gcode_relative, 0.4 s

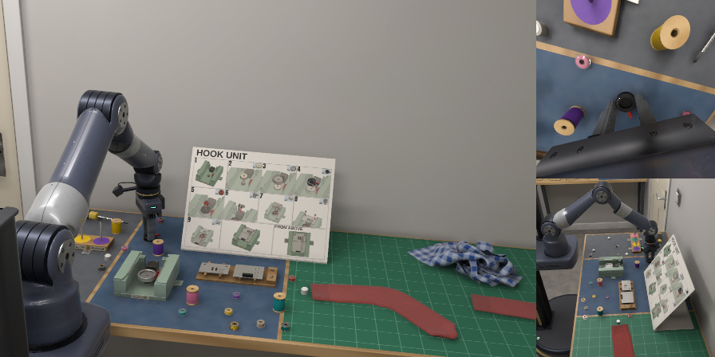R 631 -55 20, 0 -1 -100, 85 52 0, 35. Base. Camera -907 -490 814, 93 6 -36, 8 -99 6

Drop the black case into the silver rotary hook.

G91 G1 X-1.9 Y-1.2 Z50.4 A0.0 B0.0 C0.0 S26.3
